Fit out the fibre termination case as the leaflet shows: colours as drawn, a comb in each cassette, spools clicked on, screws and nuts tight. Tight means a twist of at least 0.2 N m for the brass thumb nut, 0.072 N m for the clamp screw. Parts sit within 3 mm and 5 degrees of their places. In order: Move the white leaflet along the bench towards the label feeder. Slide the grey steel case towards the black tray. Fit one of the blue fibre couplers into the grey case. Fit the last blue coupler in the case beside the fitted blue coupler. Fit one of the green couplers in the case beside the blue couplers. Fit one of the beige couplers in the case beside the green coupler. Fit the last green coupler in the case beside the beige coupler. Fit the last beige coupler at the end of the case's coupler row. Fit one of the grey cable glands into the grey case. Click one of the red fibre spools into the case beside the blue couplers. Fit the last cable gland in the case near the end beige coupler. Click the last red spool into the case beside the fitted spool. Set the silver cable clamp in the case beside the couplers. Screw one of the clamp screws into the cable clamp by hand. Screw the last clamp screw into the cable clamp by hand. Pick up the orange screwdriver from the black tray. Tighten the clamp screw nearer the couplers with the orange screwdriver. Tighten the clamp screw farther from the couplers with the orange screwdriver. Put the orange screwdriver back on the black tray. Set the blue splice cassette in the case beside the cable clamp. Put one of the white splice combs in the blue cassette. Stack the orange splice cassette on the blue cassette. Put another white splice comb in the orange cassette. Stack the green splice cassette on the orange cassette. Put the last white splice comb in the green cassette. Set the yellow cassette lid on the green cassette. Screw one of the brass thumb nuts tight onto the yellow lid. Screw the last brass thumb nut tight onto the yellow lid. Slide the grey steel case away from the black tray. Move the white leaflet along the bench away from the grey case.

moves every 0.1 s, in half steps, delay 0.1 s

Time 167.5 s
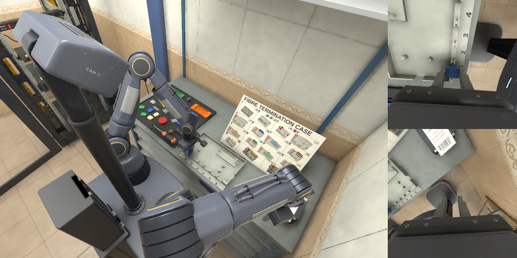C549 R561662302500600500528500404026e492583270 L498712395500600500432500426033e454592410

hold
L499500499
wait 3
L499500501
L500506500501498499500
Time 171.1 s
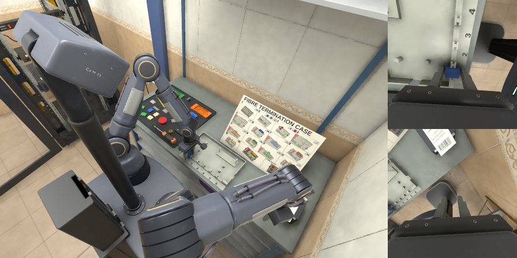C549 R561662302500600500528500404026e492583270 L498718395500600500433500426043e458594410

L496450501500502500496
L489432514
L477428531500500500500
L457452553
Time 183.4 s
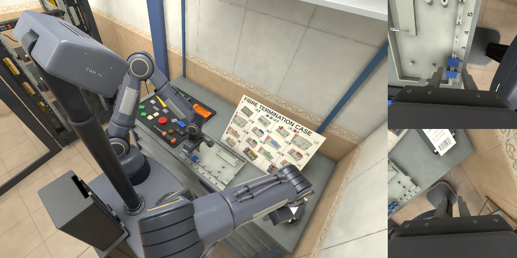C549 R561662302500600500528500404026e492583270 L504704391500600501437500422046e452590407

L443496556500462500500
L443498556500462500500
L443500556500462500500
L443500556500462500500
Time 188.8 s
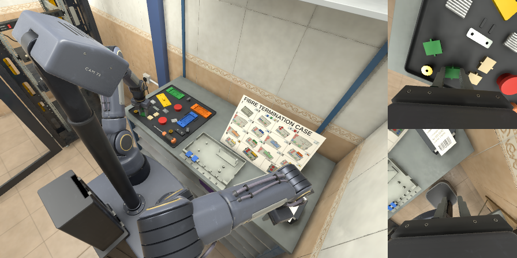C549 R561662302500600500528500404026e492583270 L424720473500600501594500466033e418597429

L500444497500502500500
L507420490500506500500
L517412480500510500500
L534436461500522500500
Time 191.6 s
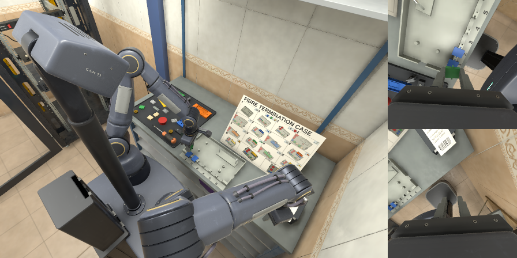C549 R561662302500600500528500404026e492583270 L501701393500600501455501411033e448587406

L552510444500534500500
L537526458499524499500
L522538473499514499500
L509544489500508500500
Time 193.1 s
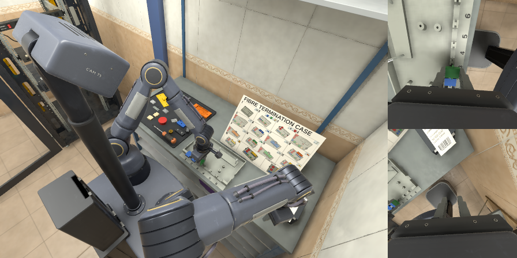C549 R561662302500600500528500404026e492583270 L514712380500600500432500426033e467596403

L497500500
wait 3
L497500503
L497502506499500499500
L497504506
L497506503
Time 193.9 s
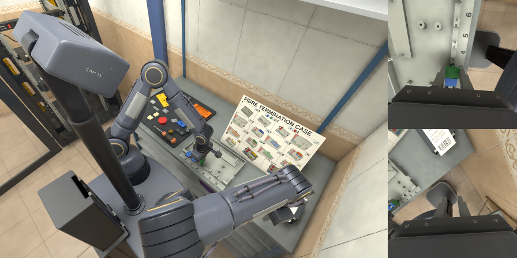C549 R561662302500600500528500404026e492583270 L514713381500600500432500426033e467596404

L497508500
L497510500
L497508500
L497498500
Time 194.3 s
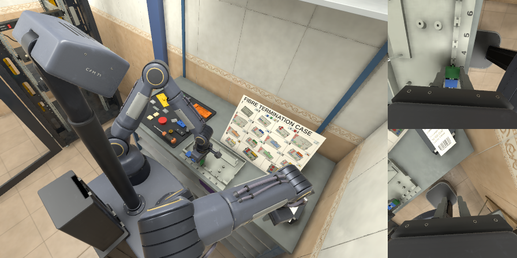C549 R561662302500600500528500404026e492583270 L514714381500600500432500426033e468597404

hold
hold
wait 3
L497494500
L497488500
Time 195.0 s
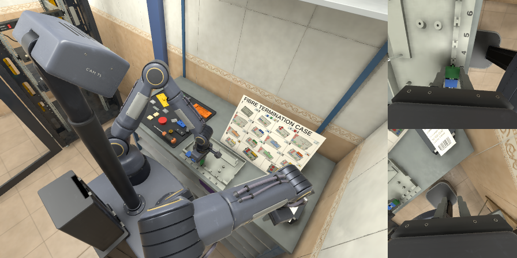C549 R561662302500600500528500404026e492583270 L514714381500600500432500426033e468597404

hold
hold
hold
hold
hold
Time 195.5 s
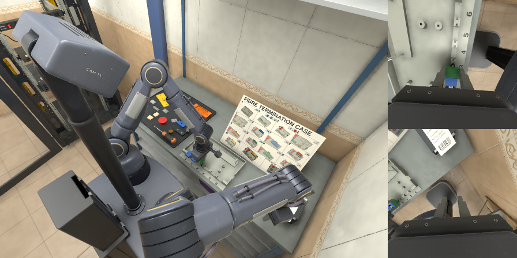C549 R561662302500600500528500404026e492583270 L514713381500600500432500426033e467596404

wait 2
L496500499
L496504499
L497508500
L497508500
L497508500
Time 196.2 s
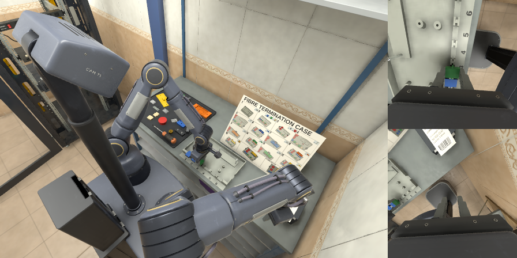C549 R561662302500600500528500404026e492583270 L514714381500600500432500426033e467597404

L497510500
L497498500
hold
hold
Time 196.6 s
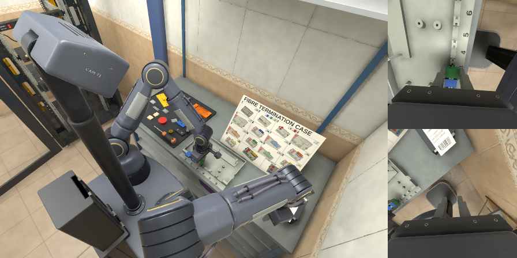C549 R561662302500600500528500404026e492583270 L514714381500600500432500426033e468597403

hold
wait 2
L499494501
L500488500501498501500
hold
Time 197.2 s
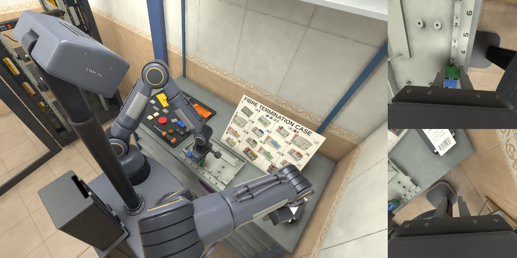C549 R561662302500600500528500404026e492583270 L514714381500600500432500426033e467597404

L497496500
hold
hold
hold
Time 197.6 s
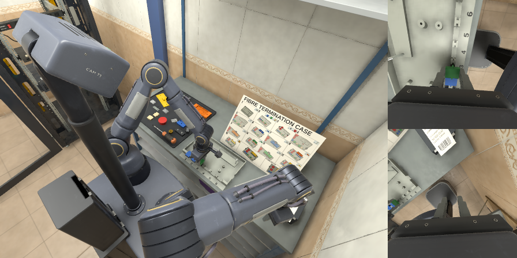C549 R561662302500600500528500404026e492583270 L514713381499600500433500426033e467596403

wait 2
L499500499
L499504499500502497500
L497508500
L497508500
L497508500
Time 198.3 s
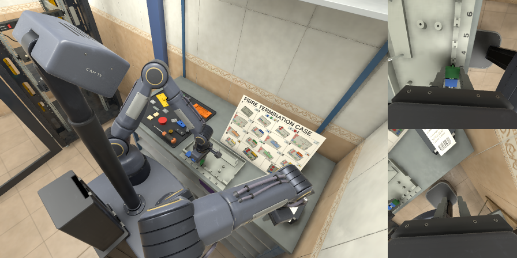C549 R561662302500600500528500404026e492583270 L514714381500600500432501426033e467597403

L497510500
L497498500
hold
hold
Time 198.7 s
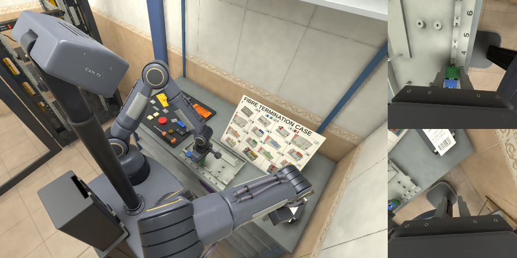C549 R561662302500600500528500404026e492583270 L514714381500600501432501426033e468597403

hold
hold
hold
L497494500
L497488500499500501500
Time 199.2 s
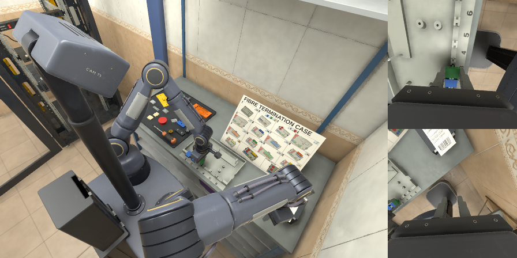C549 R561662302500600500528500404026e492583270 L514714381500600500432501426033e468597403

L497490500
hold
hold
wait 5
L499500499501500501500
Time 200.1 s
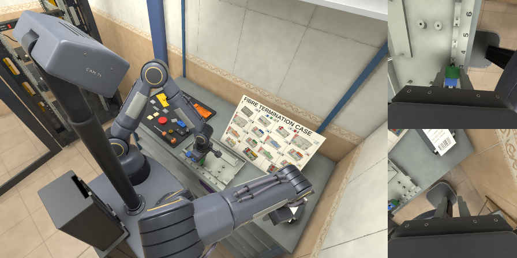C549 R561662302500600500528500404026e492583270 L514713381500600500432500426033e467596404

hold
L500502500501500501500
L500504500501500501500
L499506499501500501500
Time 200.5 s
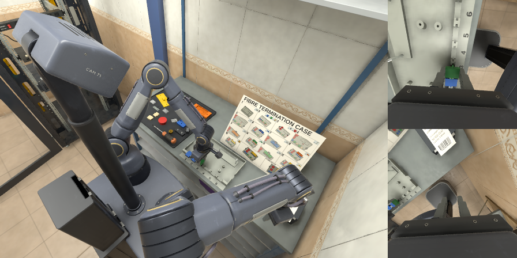C549 R561662302500600500528500404026e492583270 L514714381498600501432499426033e468597403

L499508499
L497508500
L497508500
L497510500
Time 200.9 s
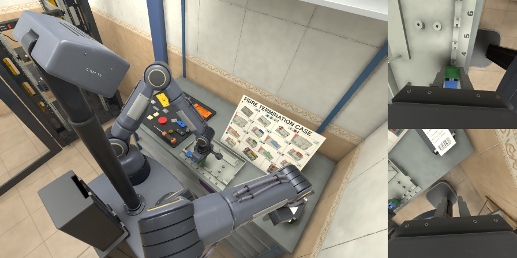C549 R561662302500600500528500404026e492583270 L514715381498600501432499426033e469598403

L497510500
L497508500500500500500
hold
hold
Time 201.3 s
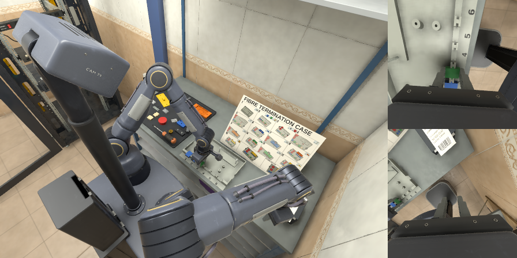C549 R561662302500600500528500404026e492583270 L514717381498600501432499426033e471599403

L497500500500500500510
hold
hold
hold
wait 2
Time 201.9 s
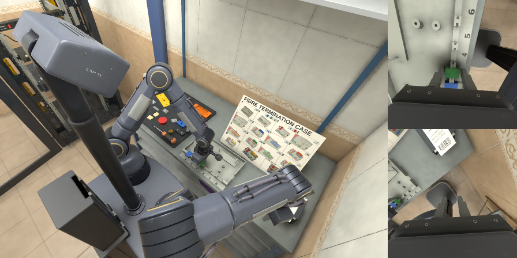C549 R561662302500600500528500404026e492583270 L514717381498600501432499426043e471599403

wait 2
L497474500
L496448501500500500503
L487430513500494500500
L473428527500486500500
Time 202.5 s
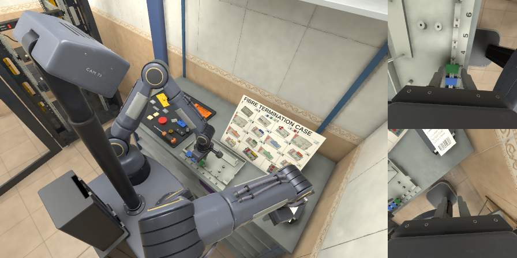C549 R561662302500600500528500404026e492583270 L514710381498600501433499426043e467596403

L456448546500476500500
L443478559500468500500
L438494566500464500500
L437498567501462499500
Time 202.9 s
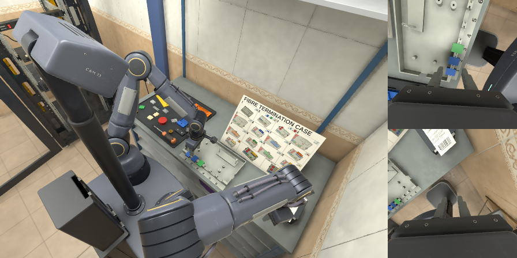C549 R561662302500600500528500404026e492583270 L504701392498600501448499414046e453589406

L435500568501462499500
L435500566500464500500
L435498566500464500500
L437498567500464500500
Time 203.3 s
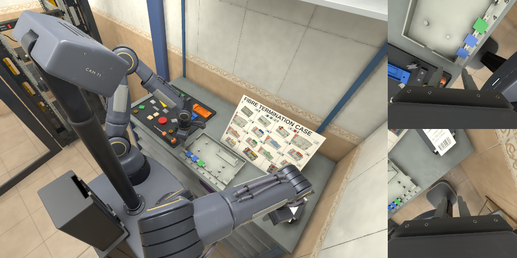C549 R561662302500600500528500404026e492583270 L491701406498600500474500403046e440586409

L437500567500464500500
L437500567503464500500
L438498566503464500500
L437498564500464500500
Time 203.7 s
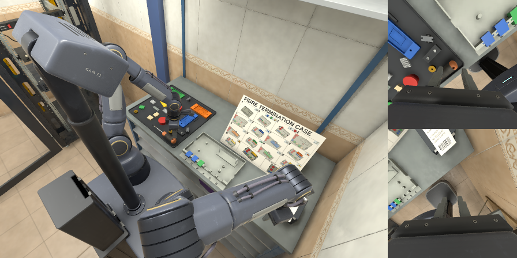C549 R561662302500600500528500404026e492583270 L477701421499600500502500400046e428585410

L437500564500464500500
L438500566501464499500
L437498567503464500500
L438498566501464501500
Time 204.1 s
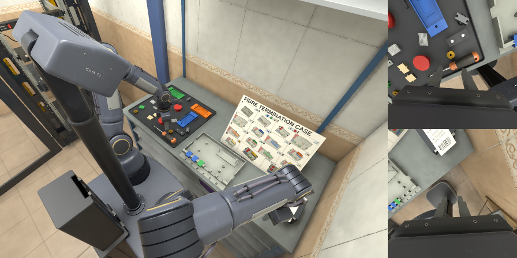C549 R561662302500600500528500404026e492583270 L464702435500600500529500404046e420584410

L437500567500462500500
L437500567500464500500
L438498566500464500500
L438500566501464499500
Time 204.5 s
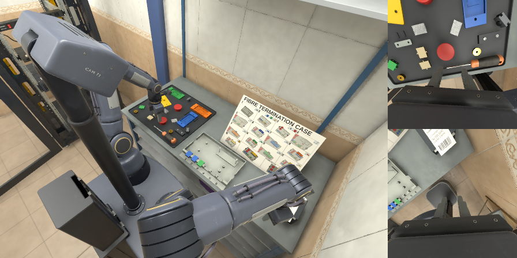C549 R561662302500600500528500404026e492583270 L450701450499600499554500416046e416585411

L441504563503466500500
L443508559501466501500
L457522545500474500500
L471534528500484500500
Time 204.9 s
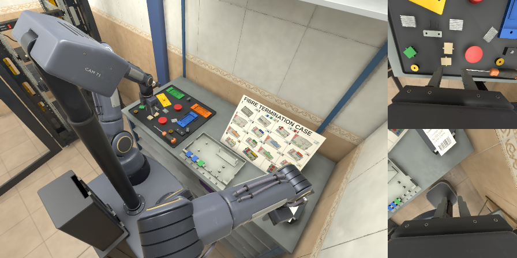C549 R561662302500600500528500404026e492583270 L438703463500600500574500432046e415587415

L484540513
L496538504
L500524500501500499500
hold
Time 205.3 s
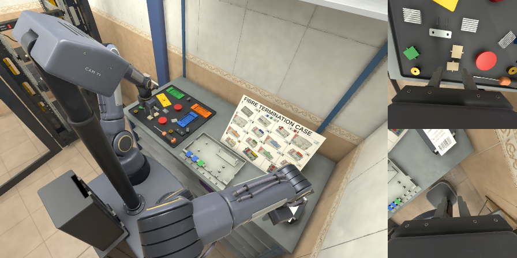C549 R561662302500600500528500404026e492583270 L435711466500600499577500436046e417591421

hold
hold
hold
L500498497
L501498496
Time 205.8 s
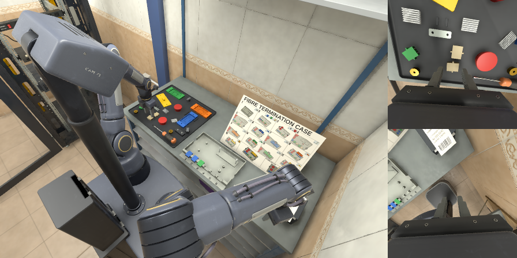C549 R561662302500600500528500404026e492583270 L435712466500600500577500436046e417591422

hold
hold
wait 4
L497518497500498500500
L497536497
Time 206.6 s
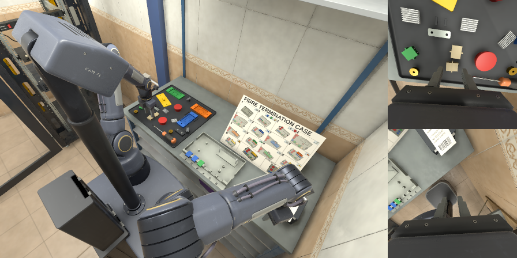C549 R561662302500600500528500404026e492583270 L436711466500600500577500436046e417591422

L496538499
L499530499500500500477
L499518499
hold
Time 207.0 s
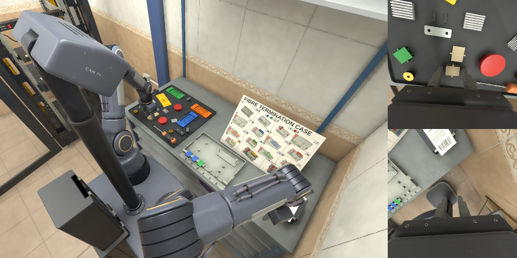C549 R561662302500600500528500404026e492583270 L435719466500600500577500437046e420595426

hold
hold
hold
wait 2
L500474497
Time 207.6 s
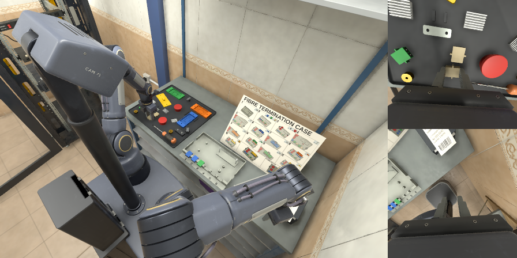C549 R561662302500600500528500404026e492583270 L435720466500600500577500437033e420595427

L500446497500502500500
L506420492501504501500
L517412480500510500500
L539434457500520500500
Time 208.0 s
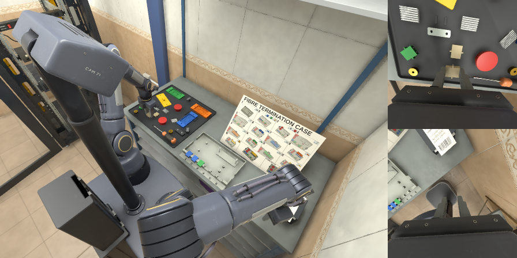C549 R561662302500600500528500404026e492583270 L436710465500600500577500436033e417590420

L557468436499532501500
L567490426499536501500
L570498426500538500500
L569500425499538499500
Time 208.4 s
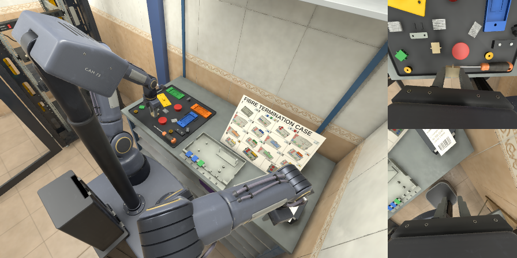C549 R561662302500600500528500404026e492583270 L447701453499600500562501421033e415585411

L569500425499538499500
L569500425499538499500
L569498425500536500500
L569498425500536500500
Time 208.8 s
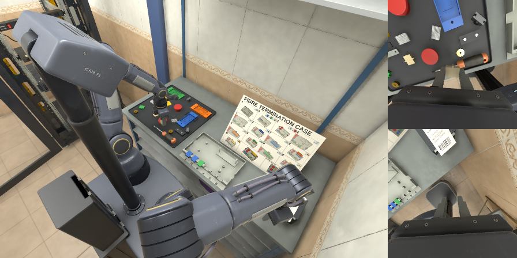C549 R561662302500600500528500404026e492583270 L462701437500600500537500407033e419584409

L569500425499538499500
L566500427499538499500
L567500426499538499500
L569500425499536499500
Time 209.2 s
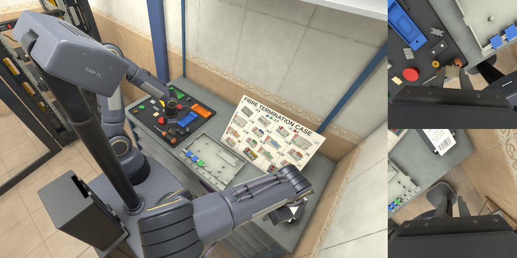C549 R561662302500600500528500404026e492583270 L478701421499600500509500400033e427584409

L567500426500536500500
L569498425500538500500
L567498426499538499500
L567500426499538499500
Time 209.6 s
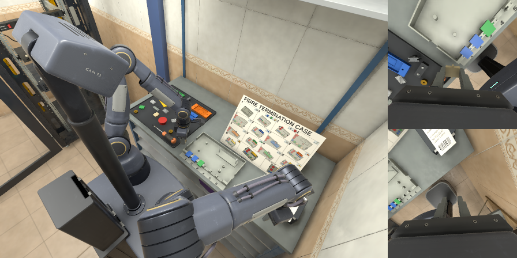C549 R561662302500600500528500404026e492583270 L493701405499600501481500402033e440586408

L566500427500536500500
L569500425500538500500
L567500426499538499500
L563504430499536499500
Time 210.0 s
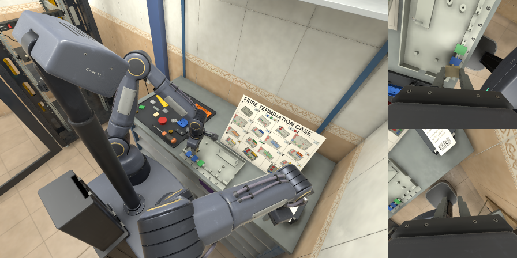C549 R561662302500600500528500404026e492583270 L508701389499600501454500411033e454589405

L556512437499532499500
L542526454499522499500
L524538471499514499500
L510542487
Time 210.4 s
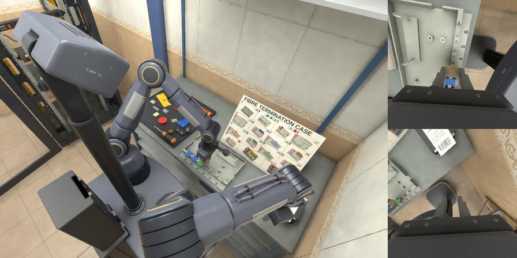C549 R561662302500600500528500404026e492583270 L521704376499600500435500424033e467595401

L501538496501502499500
L497524500
hold
hold
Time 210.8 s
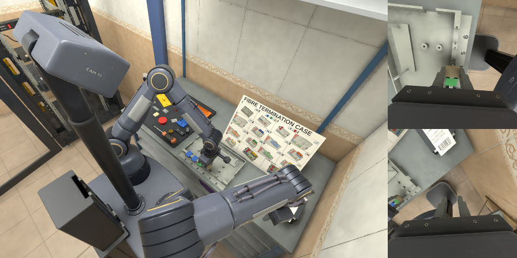C549 R561662302500600500528500404026e492583270 L522712374500600500432500426033e473599399

hold
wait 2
L496498501
hold
L496498501
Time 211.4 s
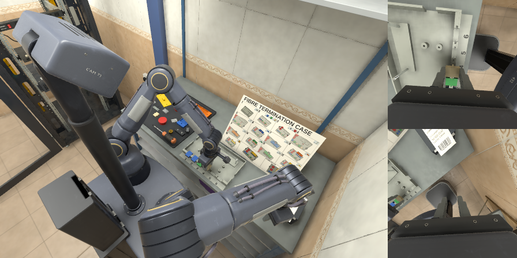C549 R561662302500600500528500404026e492583270 L522712374500600500433500426033e473599399

hold
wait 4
L497502500
L496506499
L494510500
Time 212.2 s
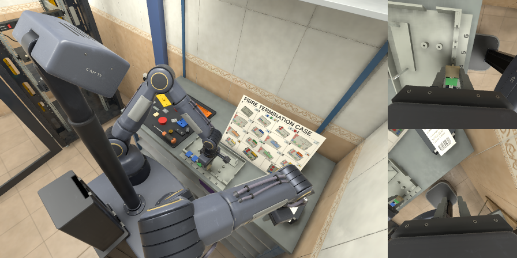C549 R561662302500600500528500404026e492583270 L522712374500600500433500426033e473599400

L497510500
L497510500
L497510500
L497510500
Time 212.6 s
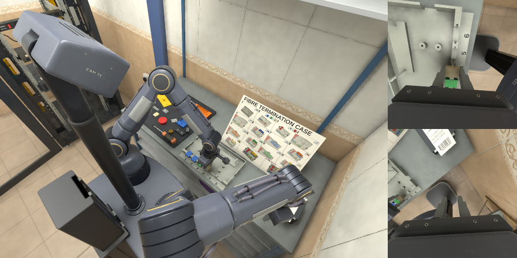C549 R561662302500600500528500404026e492583270 L522714374500600500433500426033e474600399

L497510500
L497508500
hold
hold
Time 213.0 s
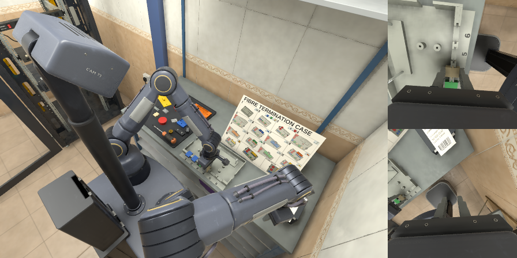C549 R561662302500600500528500404026e492583270 L522717374500600500433500426033e475601399

hold
hold
L497500500499500501510
hold
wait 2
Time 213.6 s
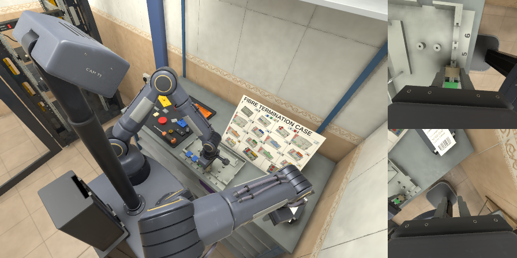C549 R561662302500600500528500404026e492583270 L522717374499600500433499426042e475601400

hold
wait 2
L497474500
L494448503501500499503
L484432515501494499500
